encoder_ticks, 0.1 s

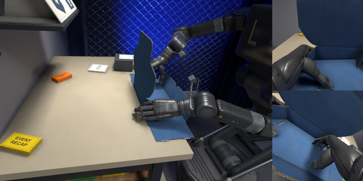R joints 64 36 -75 104 32 -71 69, 530 -95 837, 5 9 -99, 100 4 6, 75, tips 15 1 124, 22 90 125, 4 92 125, -13 93 122, -27 90 109. L joints 21 13 -15 92 32 -38 34, 593 95 817, 34 -67 -66, -94 -22 -26, 96, tips 30 31 114, 21 -79 127, 4 -106 125, -14 -121 117, -32 -112 97. Torso joints 268. Base. Camera 780 648 1234, -19 -84 -50, -98 18 8
2780,2453,1196,3235,2411,1235,2836,75,15,1,124,22,90,125,4,92,125,-13,93,122,-27,90,109,2287,2194,1872,3091,2414,1617,2435,96,30,31,114,21,-79,127,4,-106,125,-14,-121,117,-32,-112,97,268,0,0,2048

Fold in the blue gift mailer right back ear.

2782,2451,1193,3230,2413,1238,2836,76,15,1,124,22,92,125,4,93,125,-13,92,122,-28,94,107,2278,2190,1868,3079,2401,1649,2421,93,13,25,117,21,-77,127,4,-106,125,-14,-121,117,-32,-112,97,269,0,0,2048
